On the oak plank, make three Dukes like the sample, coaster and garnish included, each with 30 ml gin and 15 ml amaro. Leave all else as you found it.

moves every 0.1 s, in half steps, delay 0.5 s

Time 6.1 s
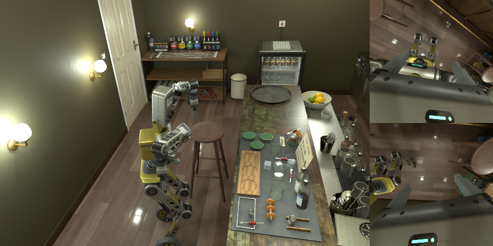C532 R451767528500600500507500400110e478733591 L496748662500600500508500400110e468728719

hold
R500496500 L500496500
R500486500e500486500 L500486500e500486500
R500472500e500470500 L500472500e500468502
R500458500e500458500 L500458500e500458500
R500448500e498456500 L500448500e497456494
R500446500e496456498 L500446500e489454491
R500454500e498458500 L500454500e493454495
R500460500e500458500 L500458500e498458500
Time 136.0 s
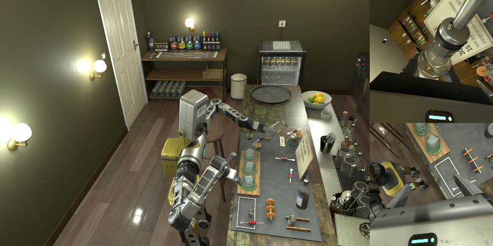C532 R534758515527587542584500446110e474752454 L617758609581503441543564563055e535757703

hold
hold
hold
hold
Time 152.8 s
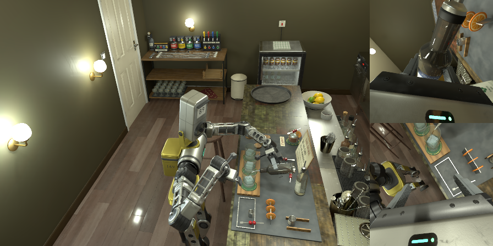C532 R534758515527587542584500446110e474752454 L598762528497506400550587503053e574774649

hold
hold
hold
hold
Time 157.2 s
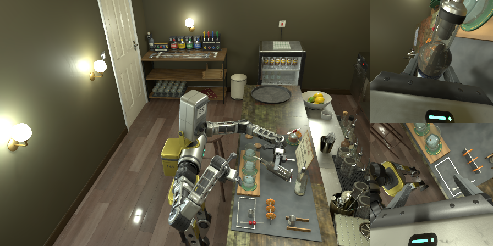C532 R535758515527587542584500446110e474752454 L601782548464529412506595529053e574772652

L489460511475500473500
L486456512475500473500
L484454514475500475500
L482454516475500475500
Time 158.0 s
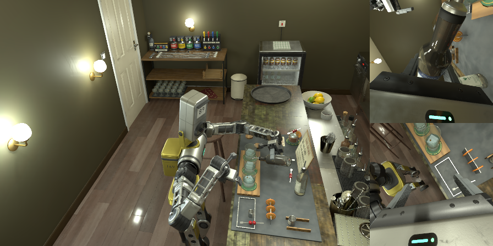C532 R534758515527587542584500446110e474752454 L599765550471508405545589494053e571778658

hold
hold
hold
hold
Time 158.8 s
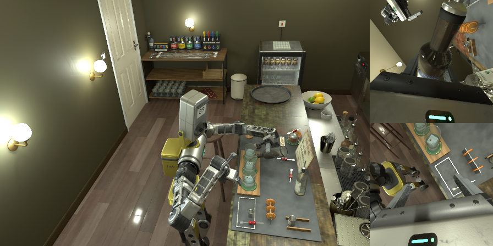C532 R534758515527587542584500446110e474752454 L595757554472497404559578480053e569781661

hold
hold
L500498500
hold
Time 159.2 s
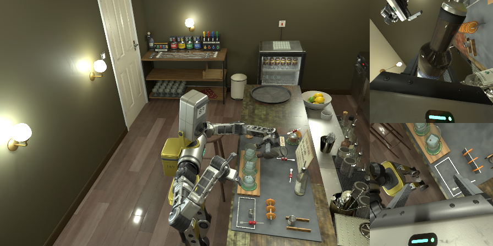C532 R534758515527587542584500446110e474752454 L595757554472497404559578481053e570781661

hold
hold
hold
L500500498
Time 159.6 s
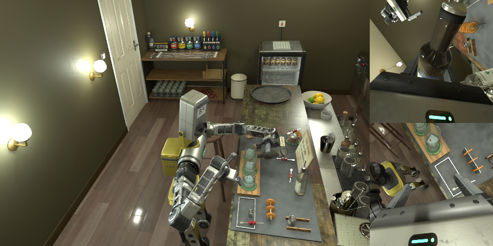C532 R534758515527587542584500446110e474752454 L595757554472497404559578481053e570781661

L502504496504502502500
L509520491513500512500
L516534486522500521500
L518544484525500527500
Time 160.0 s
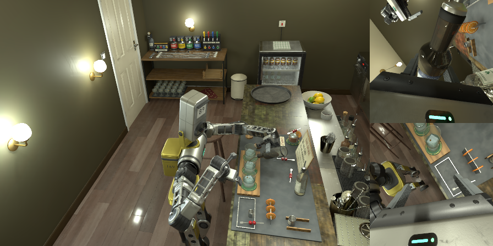C532 R534758515527587542584500446110e474752454 L595757553472497404559578481053e570781661

L516544484525500527500
L514542488525500527500
L511538491525498527500
L507538493525500527500
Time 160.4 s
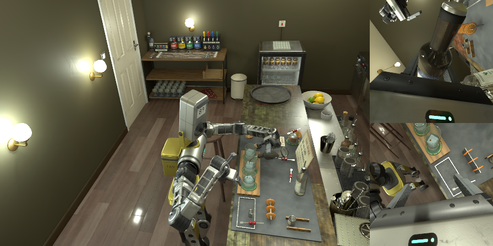C532 R534758515527587542584500446110e474752454 L596759553471500404556581484053e570780660

L507538495525500525500
L504538497527500525500
L500538498525500527500
L498538502523500527500
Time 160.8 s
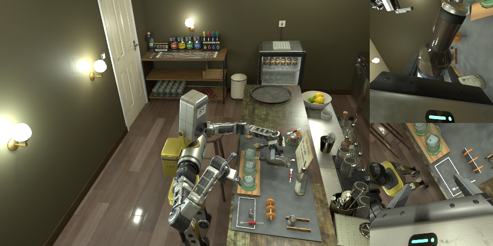C532 R535758515527587542584500446110e474752454 L600768549470512405538592500053e572777656

L496534503521500523500
L496520503514500514500
hold
hold
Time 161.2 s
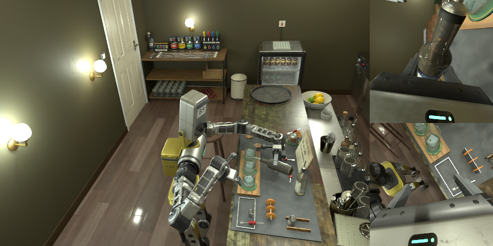C532 R535758515527587542584500446110e474752454 L601777548466524409519596518053e574774653

hold
L497494526498508498500
L494492554498516500500
L493494576500522500500
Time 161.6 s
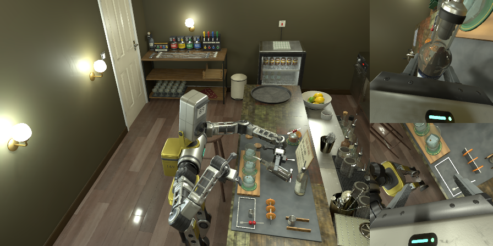C532 R535758515527587542584500446110e474752454 L601784548462531413503595533053e574772651

L492498584500526500500
L492502582500528500500
L493502572498524498500
L497486542487514490500
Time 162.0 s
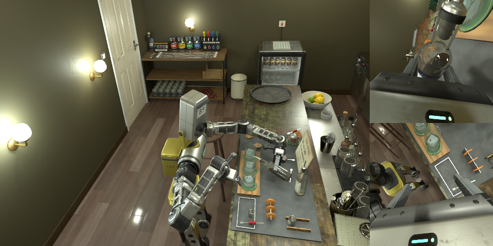C532 R535758515527587542584500446110e474752454 L600783550460531414504594533053e574772651

L501468512474506483500
L500460498468502480500
L498460500468500480500
L498458504468500482500
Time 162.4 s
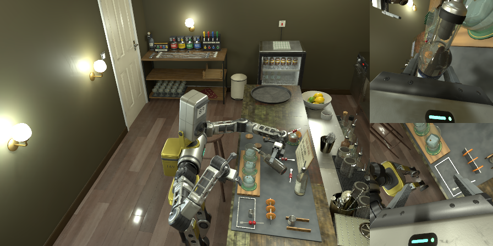C532 R534758515527587542584500446110e474752454 L599783567446531422509595531053e573772656

L495458507468500482500
L495460509468500480500
L493460511468500480500
L490456515468500480500e491504521
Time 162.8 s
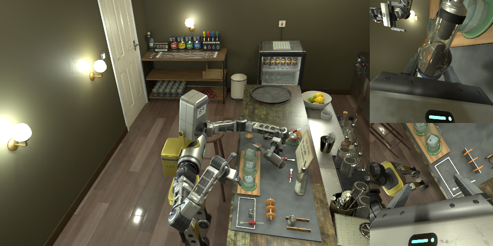C532 R534758515527587542584500446110e474752454 L598778572443525422521596516053e572773658

L488454519468500480500
L485452520468500480500
L487458521470500482500
L492474513481500490500
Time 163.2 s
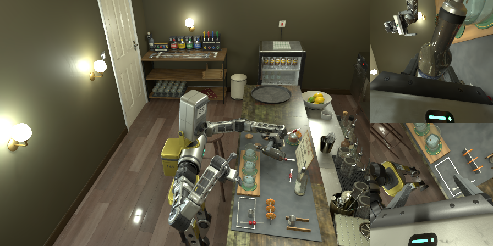C532 R535758515527587542584500446110e474752454 L598769574446514417535593493053e571775662

L497490506
L498498500
hold
hold
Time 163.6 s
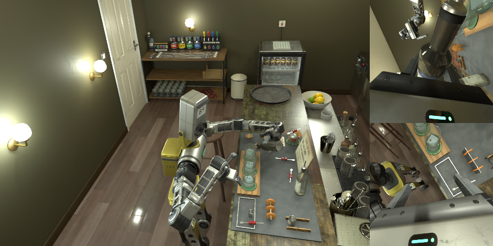C532 R534758515527587542584500446110e474752454 L595760577448502415549583472053e568777666

hold
hold
hold
hold
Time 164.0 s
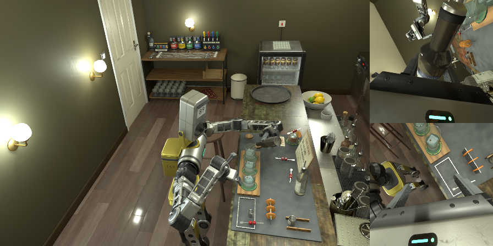C532 R535758515527587542584500446110e474752454 L594757579448498415553578465053e568778668

hold
hold
hold
hold
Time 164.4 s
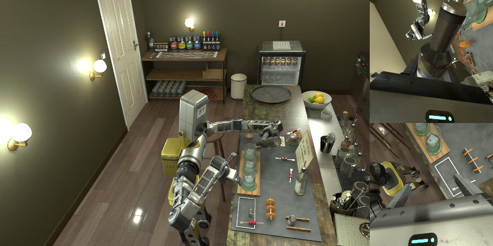C532 R534758515527587542584500446110e474752454 L594757579448498415552578466053e568778668

hold
hold
hold
hold
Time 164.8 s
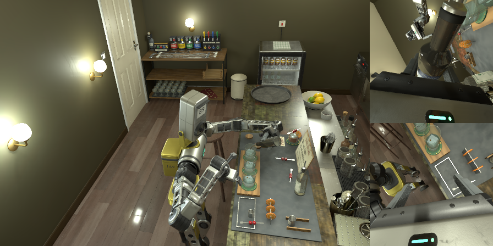C532 R534758515527587542584500446110e474752454 L594757579448498415552578466053e568778668

hold
hold
hold
L500502498502500502500
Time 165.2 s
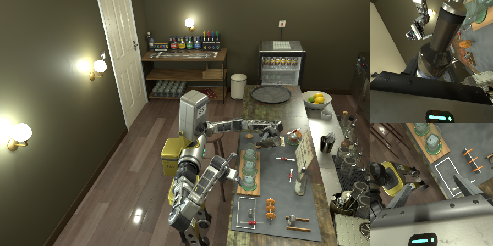C532 R534758515527587542584500446110e474752454 L594757579448498415552578466053e568778668

L505514493511500507500
L510530483523500513500
L513538479528500517500
L512544481530500520500
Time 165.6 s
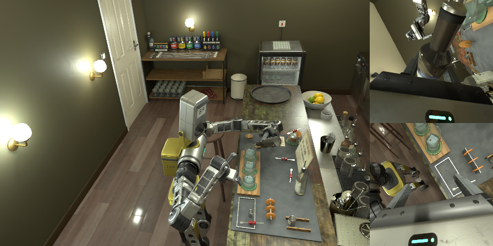C532 R534758515527587542584500446110e474752454 L594757579448498415552578466053e568778668

L510542483532500520500
L508540485532500518500
L505538489532500518500
L505540493532500520500
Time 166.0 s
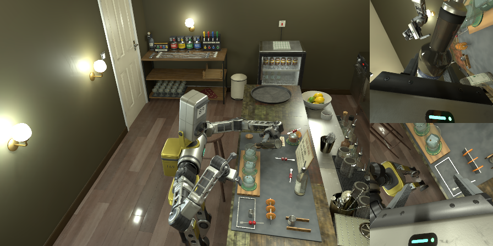C532 R534758515527587542584500446110e474752454 L595760577448502415548583472053e568777666

L504538497532500520500
L502538498532500518500
L500538500530500518500
L498536502528500517500
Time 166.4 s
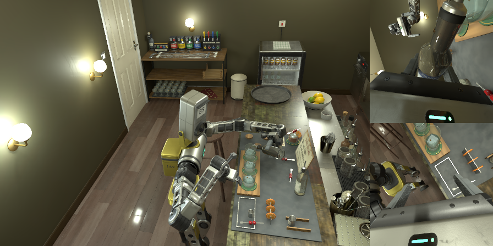C532 R535758515527587542584500446110e474752454 L597769573446514417535593493053e571775662

L498526504521500513500
L498510502509500505500
L498502502
L498500500500500500500
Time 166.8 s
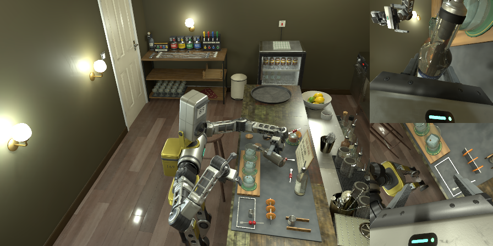C532 R535758515527587542584500446110e474752454 L598778572443525422521596516053e572773659

L500498500
L500498500
L500496498498498502500
L499488488497490510500
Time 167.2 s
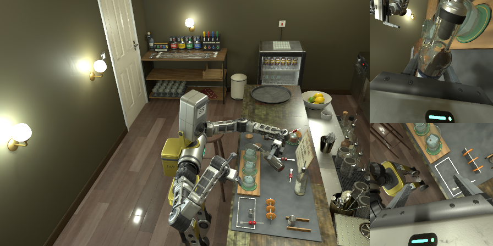C532 R535758515527587542584500446110e474752454 L598784573441531426512594531053e573772657

L497480475496478518500
L496478467495472524500
L496476467495472526500
L500474468495472526500
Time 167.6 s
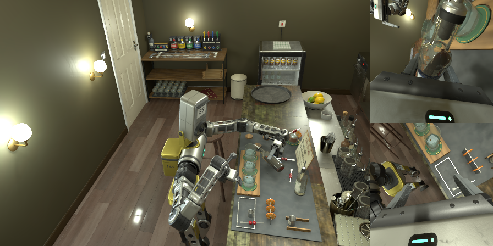C532 R535758515527587542584500446110e474752454 L598784573441531426511594531053e573772657

L500474468495472524500
L498476468495472524500
L498476468497472526500e491498521
L500478468497470526500e491496521
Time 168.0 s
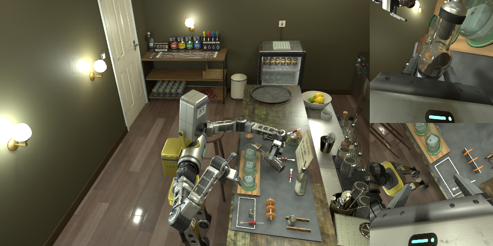C532 R534758515527587542584500446110e474752454 L597781568448523418496596529053e571774660

L502476468495470524500e492496519
L502478470495472524500
L504476468495472524500
L506478468495472524500
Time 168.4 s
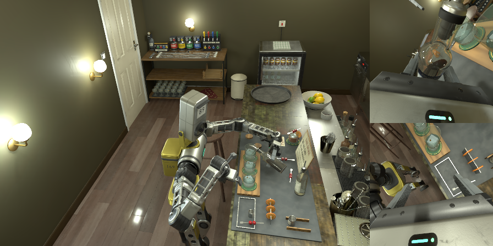C532 R534758515527587542584500446110e474752454 L597776561463512408473594523053e569776665

L510478469495470524500
L512478469495470524500
L512478467495472524500
L514478467495472526500
